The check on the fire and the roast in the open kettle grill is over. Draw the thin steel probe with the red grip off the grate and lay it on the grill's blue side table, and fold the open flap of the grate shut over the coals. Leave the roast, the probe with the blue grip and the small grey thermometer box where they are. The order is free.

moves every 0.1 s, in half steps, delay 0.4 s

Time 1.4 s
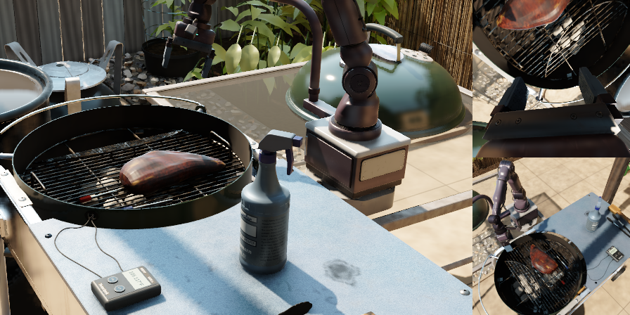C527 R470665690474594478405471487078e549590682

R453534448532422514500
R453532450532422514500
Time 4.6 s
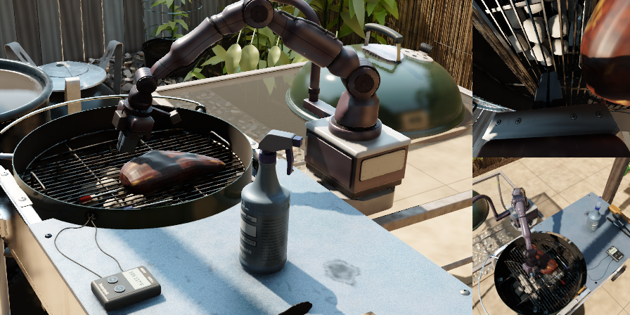C527 R436705666471595507550522416002e513619671

hold
hold
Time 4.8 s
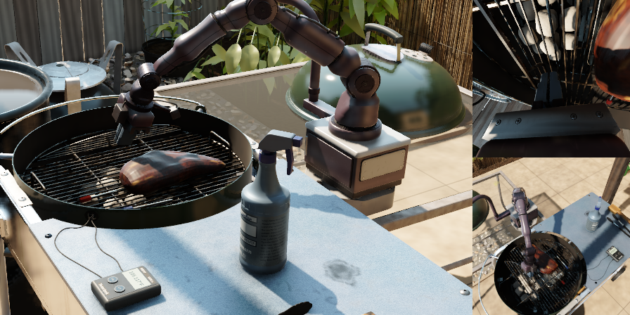C527 R434701669462592512548531418002e515616669

R500500500
R497498506
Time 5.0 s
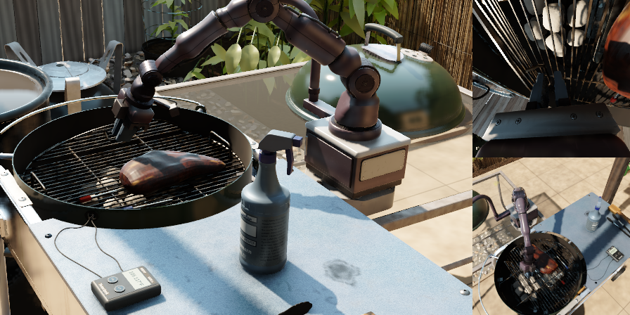C527 R433699671458590514548535419017e516615669

R494494513
R490496517
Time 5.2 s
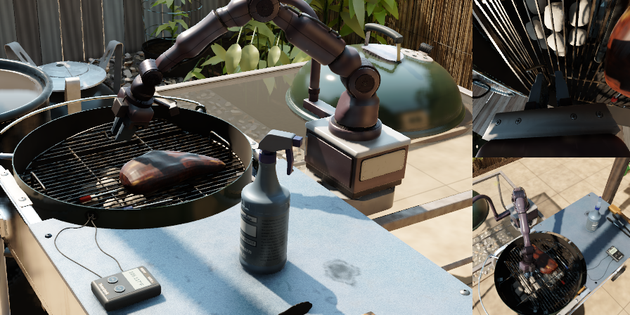C527 R433699671458590514548535419017e517614669

R488500518
R490506513
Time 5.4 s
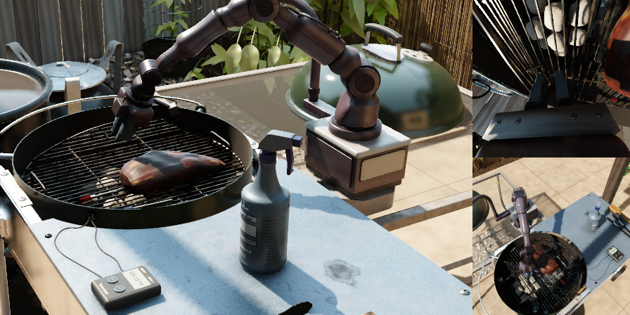C527 R433699672458590514548535419017e517614669

R493508511
R497506506
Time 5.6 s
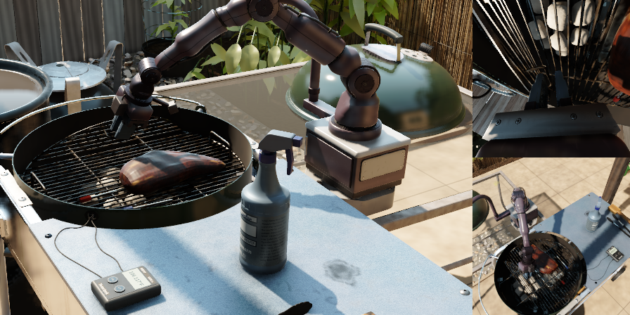C527 R432698673458590514548535419017e516615670

hold
hold
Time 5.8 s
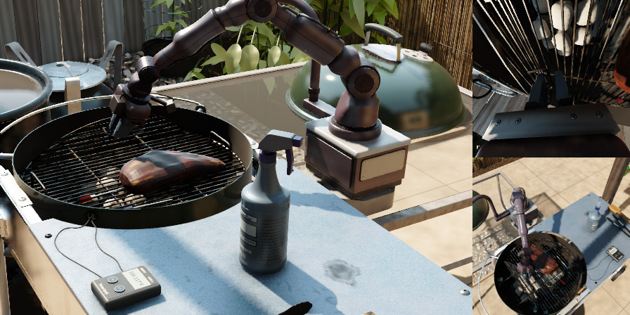C527 R431698675458590514548535419017e516615671

R500500500500500500493
hold
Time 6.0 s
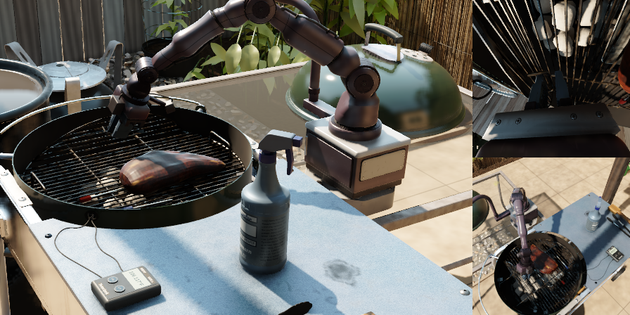C527 R430699676458590514548535419017e515616672

R500500500500500500494
R500500500500500500496
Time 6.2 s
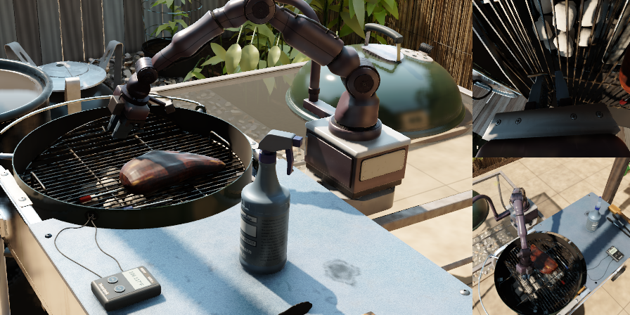C527 R430699676458590514548535419017e515617672

R500500500500500500497
hold
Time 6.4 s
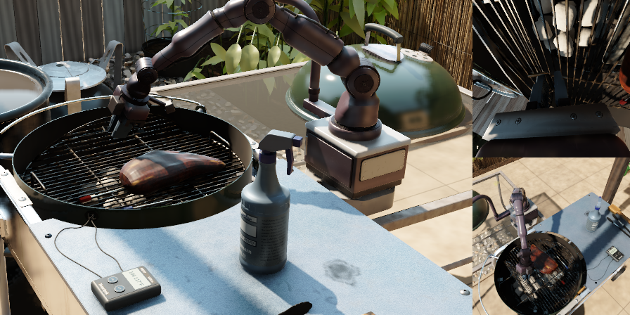C527 R430699676458590514548535419010e515617672

hold
R500502500500496500500
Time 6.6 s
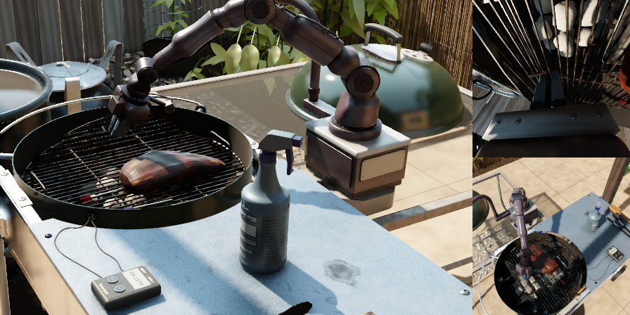C527 R430699676458590514548534419005e515617672

hold
R500500500
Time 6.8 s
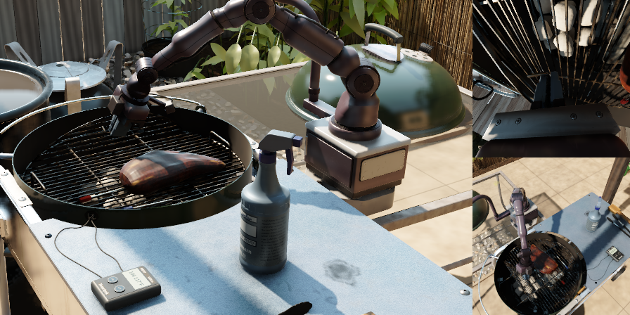C527 R430699676458590514547534419004e515617672

hold
R499498504
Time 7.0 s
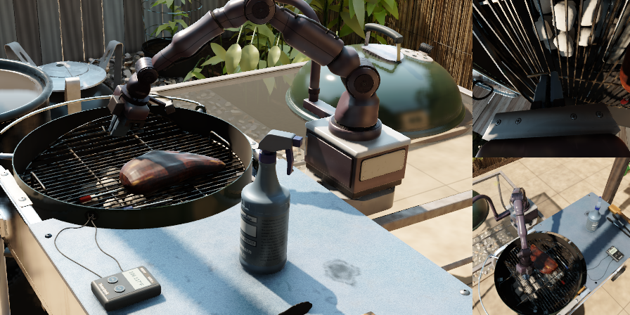C527 R430699676458590514547534419004e515617672

R493492511
R487486524
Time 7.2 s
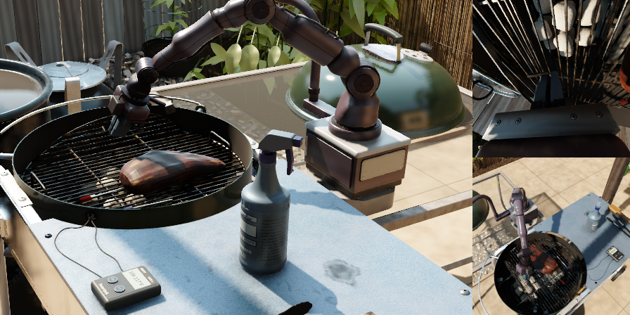C527 R430699676458590514547534419004e515617672

R479482539
R472484548
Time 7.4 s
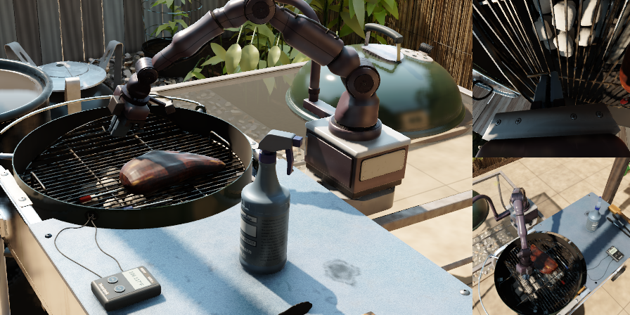C527 R430699676458590514547534419004e515617672

R471492552
R471502552
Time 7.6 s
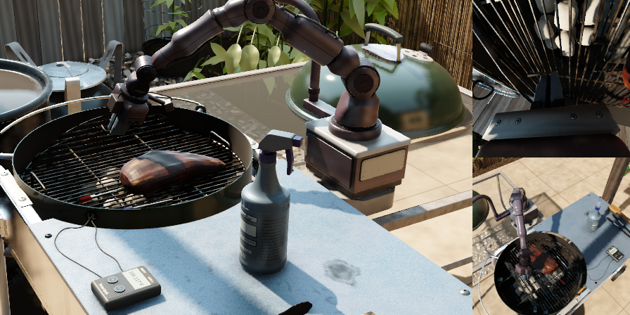C527 R429698678458590514547534418004e515617673

R471510552
R472520550
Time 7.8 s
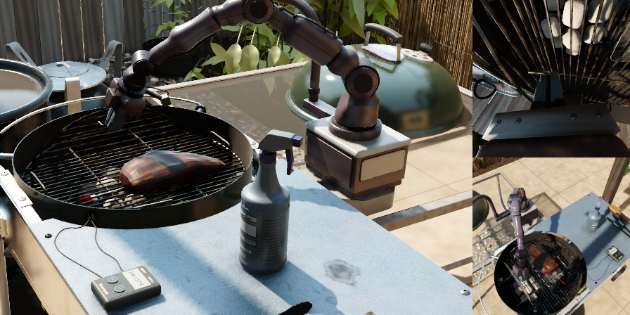C527 R427696682458590514547534419004e514617675

R474528548
R477534541
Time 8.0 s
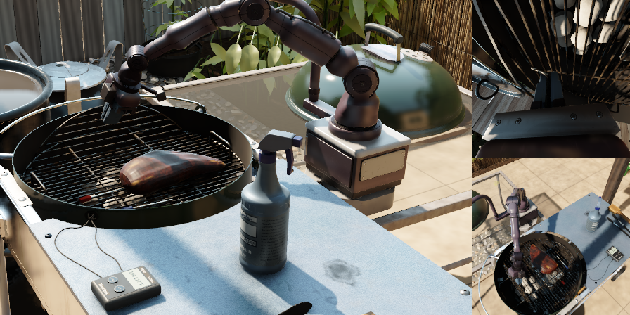C527 R423695688458590514547534419005e513620679

R480538533
R485536526
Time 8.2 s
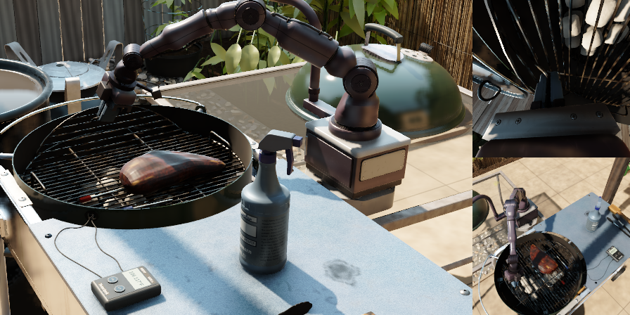C527 R420697693458590514547534419005e511624682

R490532517
R494526513
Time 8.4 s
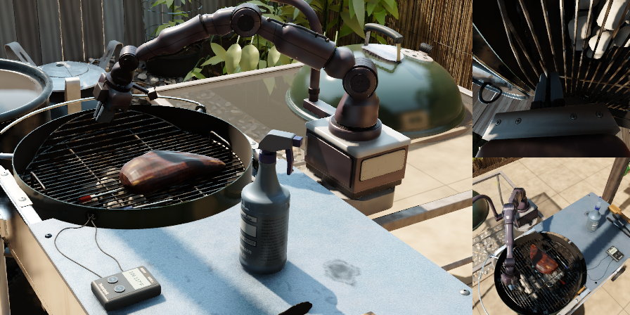C527 R417700698458590513548534419004e508629685

R495520509
R497512506
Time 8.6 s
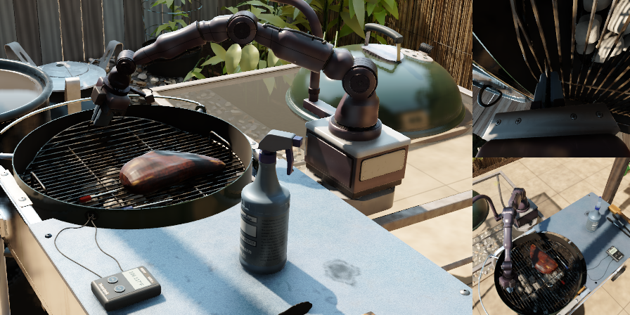C527 R415704701458590513548534419004e507634687

R499504504
hold
